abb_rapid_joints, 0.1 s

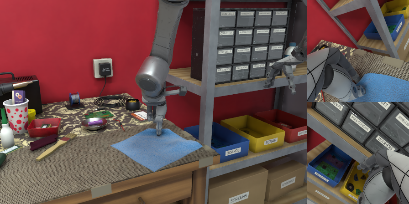R joints -7 -6 -63 129 -41 -104 40, 337 17 841, 0 0 -100, 100 0 0, 104, tips 9 -10 133, 25 112 135, 7 113 135, -11 113 131. L joints -25 102 -25 111 145 -9 -72, 326 570 768, -1 1 -100, -87 50 2, 0, tips 17 -41 134, 17 -65 136, 7 -47 80, -11 -43 71. Torso joints 720. Camera -456 985 1148, 85 -43 -30, -45 -89 0
T_ROB_R: MoveAbsJ [-6.9,-5.5,-63.4,128.9,-41.1,-104.3,39.6], vmax, fine, tool0;
T_ROB_R: g_MoveTo 103.7;
T_ROB_R: Set_thumb [8.8,-9.9,133.1];
T_ROB_R: Set_index [24.9,112.2,134.9];
T_ROB_R: Set_middle [6.5,112.7,135.3];
T_ROB_R: Set_ring [-11.4,113.1,131.4];
T_ROB_L: MoveAbsJ [-24.7,101.6,-25.2,110.9,144.6,-9.2,-72.2], vmax, fine, tool0;
T_ROB_L: g_MoveTo 0.0;
T_ROB_L: Set_thumb [17.0,-41.0,134.4];
T_ROB_L: Set_index [16.7,-64.8,135.9];
T_ROB_L: Set_middle [7.2,-46.8,79.6];
T_ROB_L: Set_ring [-10.5,-43.2,71.5];
Set_torso [720.2];

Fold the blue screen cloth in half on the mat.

T_ROB_R: MoveAbsJ [-6.8,-5.7,-63.4,128.9,-41.2,-104.4,39.6], vmax, fine, tool0;
T_ROB_L: MoveAbsJ [-28.2,101.0,-21.8,111.0,140.5,-9.7,-68.8], vmax, fine, tool0;
T_ROB_L: Set_thumb [18.0,-45.1,134.4];
T_ROB_L: Set_index [17.4,-59.2,135.1];
T_ROB_L: Set_middle [7.1,-46.9,79.8];
T_ROB_L: Set_ring [-10.5,-43.2,71.6];
Set_torso [719.3];
